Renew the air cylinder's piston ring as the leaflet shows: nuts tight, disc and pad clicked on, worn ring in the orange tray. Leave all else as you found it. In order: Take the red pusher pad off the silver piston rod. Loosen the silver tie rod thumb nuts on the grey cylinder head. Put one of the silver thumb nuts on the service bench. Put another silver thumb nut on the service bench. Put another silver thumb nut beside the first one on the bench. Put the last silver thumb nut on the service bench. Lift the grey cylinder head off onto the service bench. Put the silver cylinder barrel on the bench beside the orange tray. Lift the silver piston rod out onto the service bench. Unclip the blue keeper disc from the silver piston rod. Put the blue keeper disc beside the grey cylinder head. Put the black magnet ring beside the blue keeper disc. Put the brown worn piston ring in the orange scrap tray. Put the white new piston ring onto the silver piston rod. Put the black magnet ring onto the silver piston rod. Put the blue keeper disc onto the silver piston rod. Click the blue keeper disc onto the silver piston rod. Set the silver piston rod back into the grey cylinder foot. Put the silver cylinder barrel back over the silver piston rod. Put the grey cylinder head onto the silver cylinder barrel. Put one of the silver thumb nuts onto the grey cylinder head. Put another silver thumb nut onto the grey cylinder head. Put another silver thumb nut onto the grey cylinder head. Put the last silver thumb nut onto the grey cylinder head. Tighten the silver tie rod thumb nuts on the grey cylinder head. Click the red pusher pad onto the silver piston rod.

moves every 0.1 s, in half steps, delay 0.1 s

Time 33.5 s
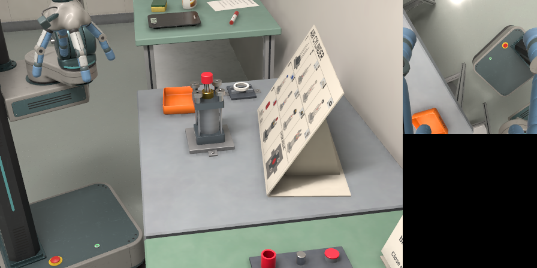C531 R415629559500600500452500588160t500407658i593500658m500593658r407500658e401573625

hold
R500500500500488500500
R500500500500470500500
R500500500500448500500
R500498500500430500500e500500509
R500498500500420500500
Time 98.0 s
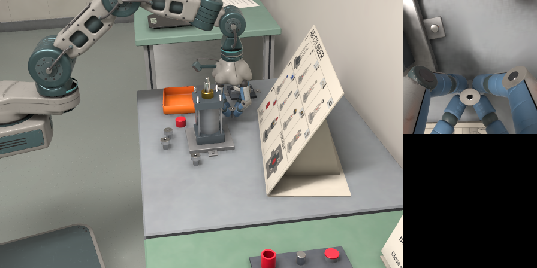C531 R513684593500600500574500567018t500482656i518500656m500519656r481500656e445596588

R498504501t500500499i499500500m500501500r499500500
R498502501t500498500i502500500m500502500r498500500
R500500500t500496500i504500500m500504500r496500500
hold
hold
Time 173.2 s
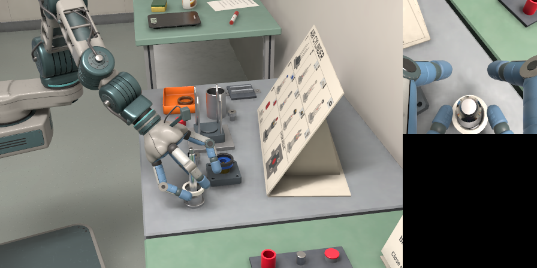C531 R491675495564571470425550457067t500458658i542500657m500543658r457500658e414588561

R501514502
R501516502
R501516502
R500516500m500481494r520500494e502510499
R500518500e504516498
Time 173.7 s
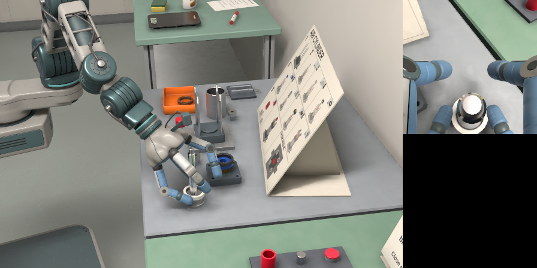C531 R491679495564571470425550457066t500458658i542500657m500543657r456500658e415589560

R500516500e503510496
R501512502t500497500i504500500m500484495r517500495
hold
Rm500485495r516500495
Ri501500500
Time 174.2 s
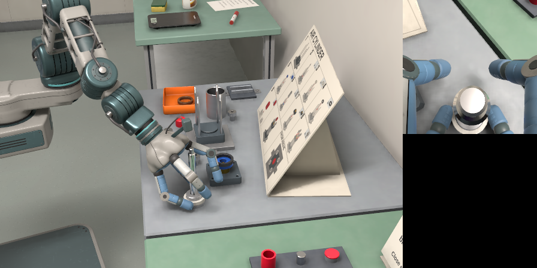C531 R491682495564571470425550457069t500455658i545500657m500543657r457500658e416592559

Rt500497500i503500500m500488496r513500496
R502498499m500489496r512500496
R501498497t500496499i504500500m500491497r509500496
R501498497t500497500m500492498r507500497
Rm500493498r506500497
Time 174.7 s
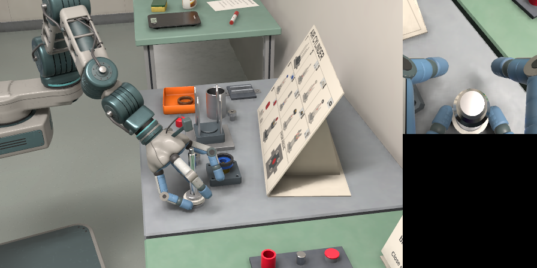C531 R491682495564571470425550457074t500451657i548500657m500545656r457500656e416592559

Rt500499500m500494498r505500498
R500498500t500497500i503500500m500498499r501500499
R502498499m500499499r501500500
Rt500498500m500501500r499500500
Rm500501500r498500501
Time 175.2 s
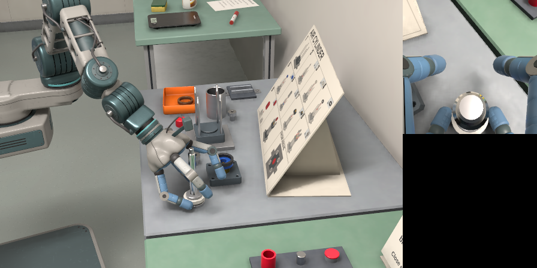C531 R492681495564571470425550457079t500448658i551500657m500546656r454500656e416591559

Rm500502501r497500501
Rm500503501r497500501
Rm500504501r496500501
Rm500504501r496500501
R500496500
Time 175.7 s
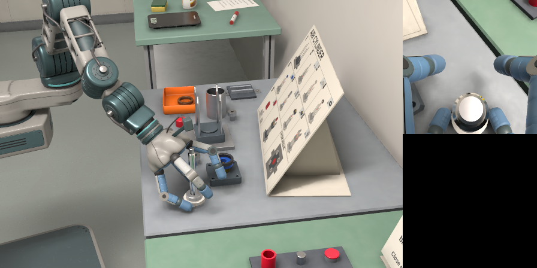C531 R492681495564571470425550457082t500448658i552500657m500549657r450500657e416592559

R500478500m500503500r498500500
R500456500
R500430500m500501500
R498412501
R496404506
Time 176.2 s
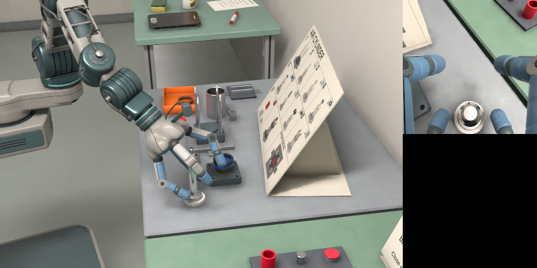C531 R492670495564571470425550457086t500448658i552500657m500552657r448500657e414588562

R491406513
R476428534
R460456555
R451488573
R452512579
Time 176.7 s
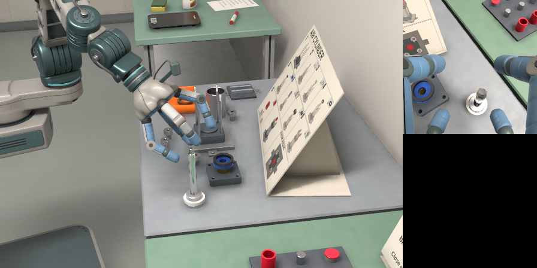C531 R486652504564570470425550457086t500448658i552500657m500552657r448500657e407579575

R474528575
R505534564t500501500i499500500m500498500r501500500
R544536545i500500501m500499500
R575534526
R590530512
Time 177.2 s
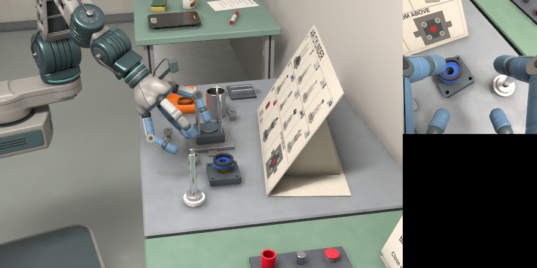C531 R487659520564571470425550457084t500448658i552500658m500552657r448500657e404577586

R588528507
R568524503
R545520501i500500499
R520512499
R506504499
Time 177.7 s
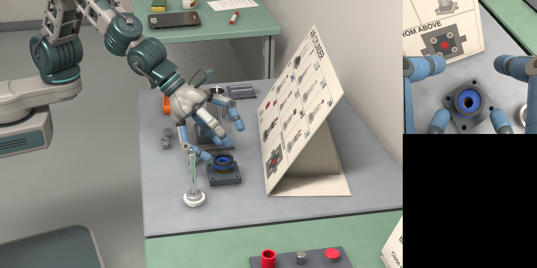C531 R505666521564571470425550457084t500448658i552500658m500552657r448500657e416583581

hold
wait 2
R505508496
R510514493
R515518490
R514518493
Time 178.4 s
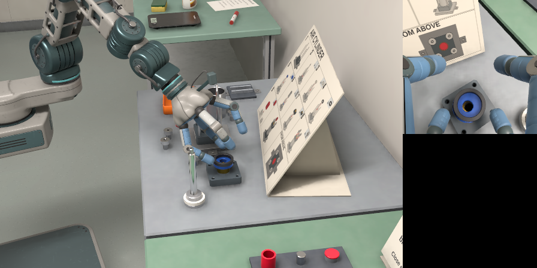C531 R506668520564571470425550457084t500448658i552500657m500552657r448500657e418584579

R513518494
R509518496
hold
hold
R500500500
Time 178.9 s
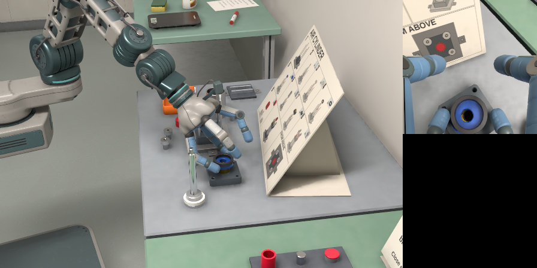C531 R509672519564571470425550457084t500448658i552500657m500552657r448500657e421586577

Rt500503500i496500500m500495500r504500500
Rt500511498i484500497m500484497r516500497
Rt500505499i493500499m500493499r507500499
Rt500513497i481500496m500481495r519500495
Rt500498501i504500502m500502501r499500501
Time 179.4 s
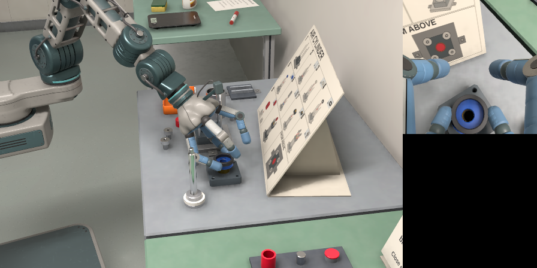C531 R509672519564571470425550457069t500456656i542500656m500545657r455500657e421586577

Rr498500501
Rt500496502i507500502m500500501r500500501
hold
Rt500502499i496500499m500496499r504500499
Rt500509497i485500496m500485496r515500496
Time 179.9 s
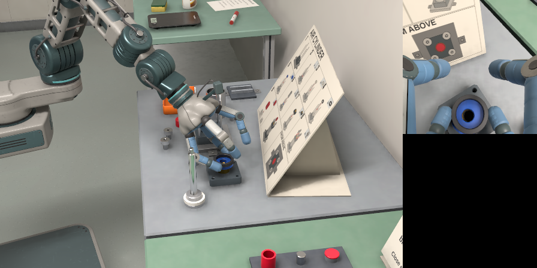C531 R509672519564571470425550457071t500455657i544500657m500546658r454500658e421586577

Rt500516495i475500492m500475492r525500492
Rt500516495i475500491m500472491r528500491
Rt500494503i510500504m500499501r501500501
Ri519500506
hold
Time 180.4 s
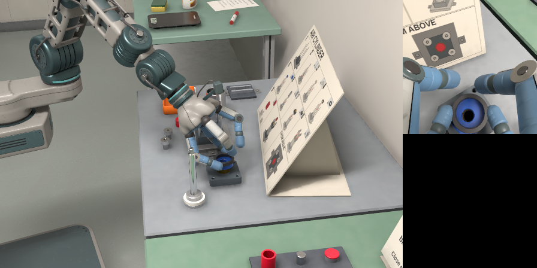C531 R509672519564571470425550457054t500470653i522500651m500543657r457500657e421586577

Ri510500502m500497500r503500500
Rt500499500m500496500r504500500
R500496500
R500478500m500495499r505500499
R497456499m500494499
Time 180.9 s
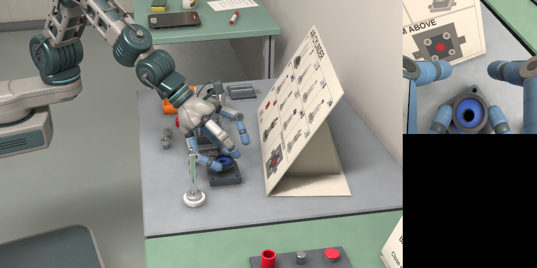C531 R509672519564571470425550457068t500458658i542500657m500545659r455500658e421586577

R488444497m500494498
R472440493m500494498r506500499
R453432490m500493498
R438422483r506500498
R434422470r507500498
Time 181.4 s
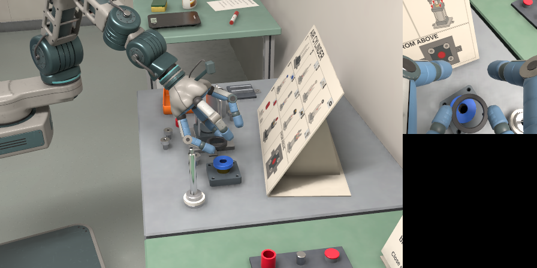C531 R503657517564571470425550457067t500458658i542500657m500544658r455500658e413581581

R439430452m500493498
R460454426r508500498
R482478409
R497502419m500492498
R500510445r508500498
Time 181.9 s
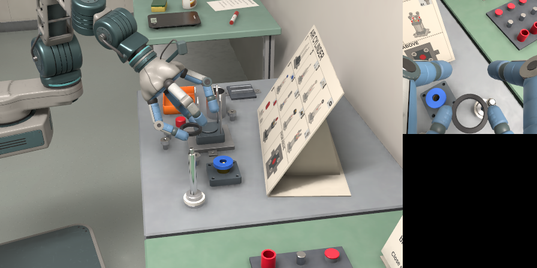C531 R491643503564571470425550457067t500458658i542500657m500544657r456500658e407578576

R502508477
Rm500491499r509500498
R500500500
hold
Rm500490498r510500498
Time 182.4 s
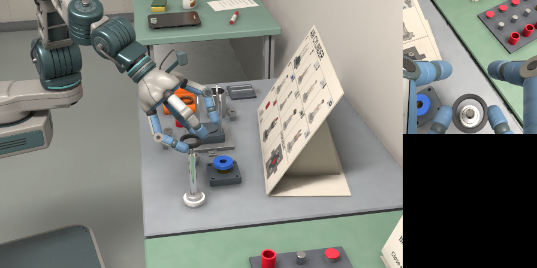C531 R491644496564571470425550457067t500458658i542500657m500544658r456500658e408579570

hold
R499504498
R499522498m500489497
R502546499r510500498
R503574501r511500498e514520489
